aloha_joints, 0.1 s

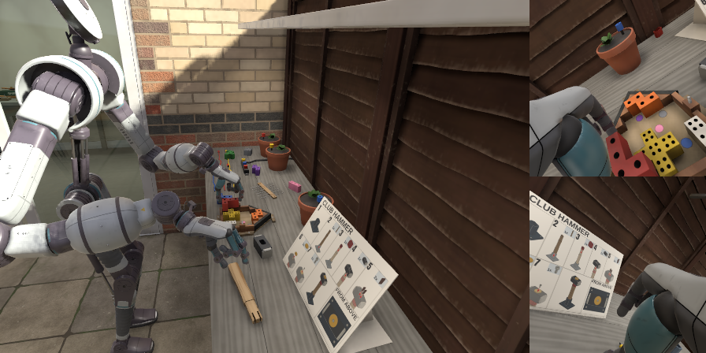R joints -18 46 17 121 -4 -54 58, 518 -600 950, 37 -28 -88, 76 -46 47, 36, tips 22 19 153, 22 96 155, 8 54 93. L joints 28 15 -47 111 -4 -88 48, 562 -51 855, 1 0 -100, -100 2 -1, 48, tips 20 -11 153, 21 -103 154, 9 -56 79. Torso joints 561. Base. Camera 453 -1340 1571, 19 89 -42, 98 -20 2
[0.482, 0.256, -0.825, 1.946, -0.063, -1.530, 0.841, 0.40, 0.020, -0.011, 0.153, 0.021, -0.103, 0.154, 0.009, -0.056, 0.079, -0.312, 0.810, 0.288, 2.105, -0.062, -0.938, 1.012, 0.30, 0.022, 0.019, 0.153, 0.022, 0.096, 0.155, 0.008, 0.054, 0.093, 0.561, 0.000, 0.000, 0.000]

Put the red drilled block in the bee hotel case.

[0.479, 0.256, -0.826, 1.943, -0.064, -1.525, 0.842, 0.28, 0.021, -0.025, 0.152, 0.022, -0.089, 0.154, 0.009, -0.056, 0.079, -0.312, 0.809, 0.288, 2.105, -0.063, -0.938, 1.012, 0.30, 0.022, 0.019, 0.153, 0.022, 0.096, 0.155, 0.008, 0.054, 0.093, 0.562, 0.000, 0.000, 0.000]
